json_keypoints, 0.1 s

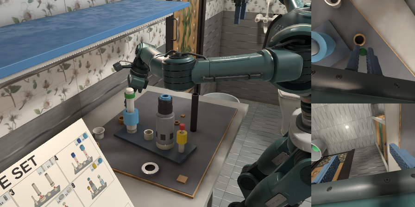R 309 -298 1191, 0 0 -100, 0 100 0, 110. L 597 211 943, 30 20 -93, 57 -82 0, 17. Base. Camera 67 1016 1427, 40 -79 -46, -89 -45 -1
{"right": {"points": [309.1, -297.8, 1310.6, 309.0, -362.8, 1190.6, 309.1, -232.8, 1190.6]}, "left": {"points": [560.8, 186.7, 1055.1, 607.1, 195.9, 943.3, 586.4, 226.0, 943.1]}, "base": [0.0, 0.0, 0.000]}

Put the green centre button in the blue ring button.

{"right": {"points": [309.1, -297.7, 1310.7, 309.1, -362.7, 1190.7, 309.1, -232.7, 1190.7]}, "left": {"points": [524.9, 173.4, 1067.0, 570.5, 183.4, 955.1, 551.8, 211.9, 955.3]}}
